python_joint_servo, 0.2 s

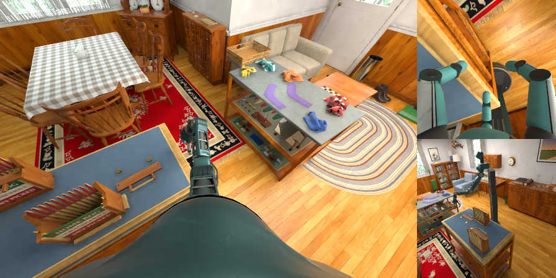R joints -6 35 62 33 -74 123, 605 113 941, -1 1 -100, -49 -87 0, 81, tips 0 -49 152, 42 24 152, -42 24 152. Torso joints 806. Base. Camera 115 -1 1691, 59 1 -81, 1 -100 0
arm.servo_j([-0.105, 0.606, 1.081, 0.582, -1.285, 2.138])
arm.gripper.move(0.081)
arm.move_thumb(0.000, -0.049, 0.152)
arm.move_index(0.042, 0.024, 0.152)
arm.move_middle(-0.042, 0.024, 0.152)
torso.move(0.806)
base.move(0.000, 0.000, 0.000)

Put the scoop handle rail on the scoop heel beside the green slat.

arm.servo_j([-0.109, 0.610, 1.074, 0.580, -1.282, 2.140])
arm.gripper.move(0.082)
arm.move_thumb(0.000, -0.049, 0.153)
arm.move_index(0.043, 0.024, 0.152)
arm.move_middle(-0.043, 0.024, 0.152)
base.move(0.000, 0.000, 0.085)
